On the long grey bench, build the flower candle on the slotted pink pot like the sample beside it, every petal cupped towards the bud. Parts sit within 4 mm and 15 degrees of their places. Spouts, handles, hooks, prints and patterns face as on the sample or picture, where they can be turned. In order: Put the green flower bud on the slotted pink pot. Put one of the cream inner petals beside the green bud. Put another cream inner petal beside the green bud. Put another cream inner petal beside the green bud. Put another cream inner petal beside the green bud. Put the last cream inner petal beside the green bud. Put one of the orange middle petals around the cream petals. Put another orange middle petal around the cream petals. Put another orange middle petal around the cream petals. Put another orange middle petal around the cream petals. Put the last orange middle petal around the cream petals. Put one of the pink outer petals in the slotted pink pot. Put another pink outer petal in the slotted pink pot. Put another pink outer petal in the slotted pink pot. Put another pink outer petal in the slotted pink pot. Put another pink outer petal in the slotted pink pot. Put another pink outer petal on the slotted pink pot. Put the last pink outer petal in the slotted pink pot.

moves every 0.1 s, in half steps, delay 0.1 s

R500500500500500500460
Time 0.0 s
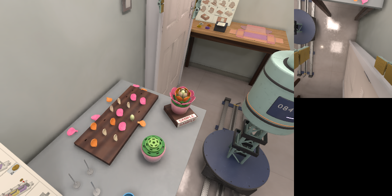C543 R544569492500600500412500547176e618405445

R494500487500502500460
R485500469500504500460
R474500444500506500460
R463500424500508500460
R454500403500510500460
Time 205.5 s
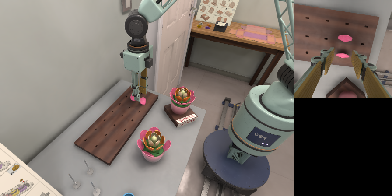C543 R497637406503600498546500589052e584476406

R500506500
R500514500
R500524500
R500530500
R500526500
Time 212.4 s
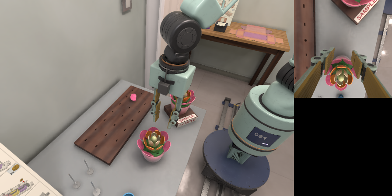C543 R521625356497600497589501454052e609462382

R441516595503436500500
R438518598503436500500
R435518598504436502500
R435518598504434502500
R437518596504434502500
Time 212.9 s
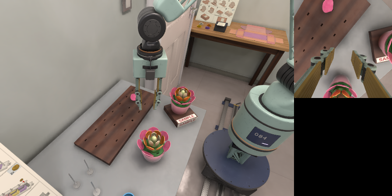C543 R503630383501600496598500518052e593470395

R438520598504434502500
R438518598504434502500
R441518592504434502500
R445518584501434502500
R459516563501440502500
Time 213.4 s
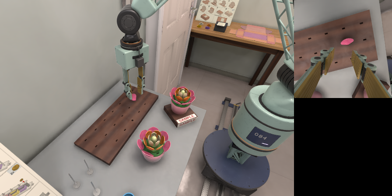C543 R488634408503600497570500571052e580479407

R474514537503448503500
R490510513503464503500
R497510503504480502500
R499510498503492500500
hold
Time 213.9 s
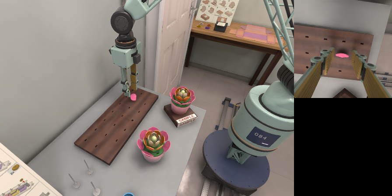C543 R484637413504600498547500589052e576482409

R500500500501500502500
hold
R502500499
R500508500
R500512500
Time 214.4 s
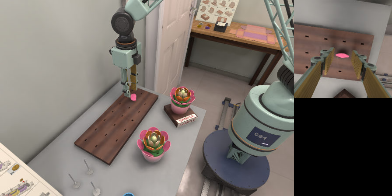C543 R484637412503600499546500589052e576482409

R500522500
R500528500
R500526500
R500516500
R500508500
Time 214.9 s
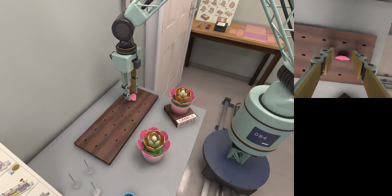C543 R484643412503600499547499589052e574484409

hold
hold
R500500500498500501492
hold
hold
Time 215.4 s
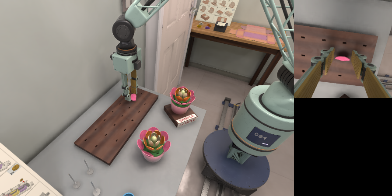C543 R484644413503600498547500588047e573485409

hold
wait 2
R500486500
R498474501500496500500
R497466503501484502500
R497470497501468502500
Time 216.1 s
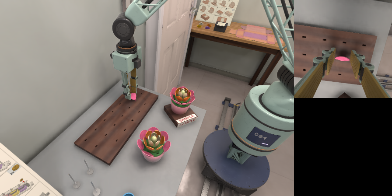C543 R484640413502600498544500590045e575483409

R510472474503452500500
R521472447503442500500
R531470418504438502500
R535466404504436502500
R540466394503434500500
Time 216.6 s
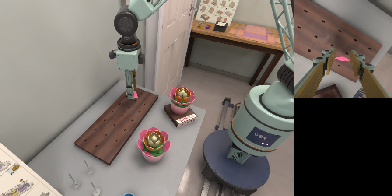C543 R489633400501600502498498600045e584476400

R541466393502436499500
R543466392503438497500
R542468390503438497500
R540468389502438496500
R540468392502440496500
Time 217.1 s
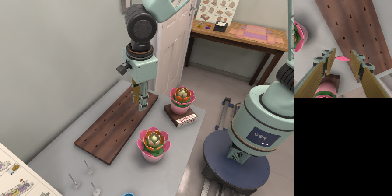C543 R500624372498600506443494582045e596469384

R542468390502440496500
R542468390502440496500
R542470390502438496500
R542474390502438493500
R543474392502436493500
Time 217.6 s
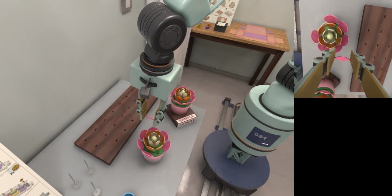C543 R510616346496600509410493543045e604466374

R538478396503436495500
R536486403503438495500
R531498412505440493500
R521522441504444492500
R511544473502454493500
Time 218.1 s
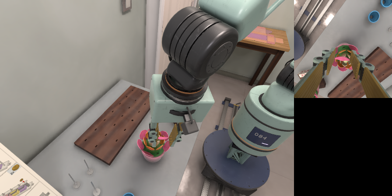C543 R520612320494599513401496486045e611466361

R499564498499468496500
R496574508499480496500
R496560511499490498500
R495536507
R498514504498500501500
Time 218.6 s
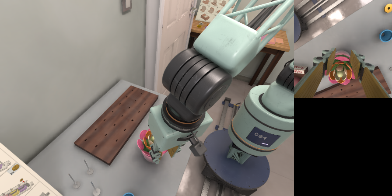C543 R521627317495599513409501459045e604471355

hold
hold
hold
hold
R500508500501500502500
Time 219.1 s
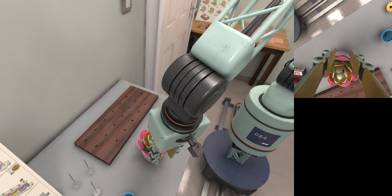C543 R521628318495599513409500459045e604471355

R498514501504498502500
R498516501503498500500
R498510504499500498500
R498508504493502498500
R498506504489500496500
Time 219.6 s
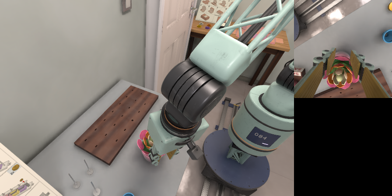C543 R520632318495599513409500459045e602472355

R499504506488500495500
R498502507488500495500
R498502504492500496500
hold
hold
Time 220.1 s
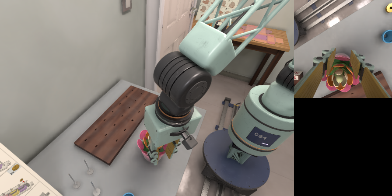C543 R520632319498600505409500459045e601472359

hold
R500500500500500500504
hold
hold
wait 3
R500486497
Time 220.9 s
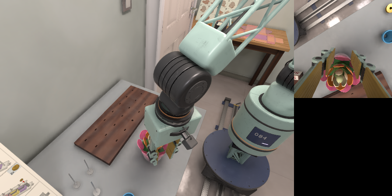C543 R520632319498600505409500459049e601472359

R502468496500500500540
R504438492500500500540
R505416488500500500540
R506394485500500500540
R507386486502500499540
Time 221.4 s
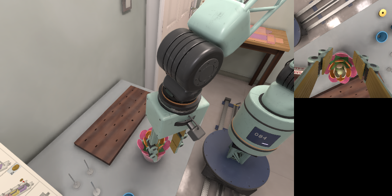C543 R521618317498600505409500459069e607468361

R505396488500500497540
R504418489500500497540
R502446493
R502466496
R499486498
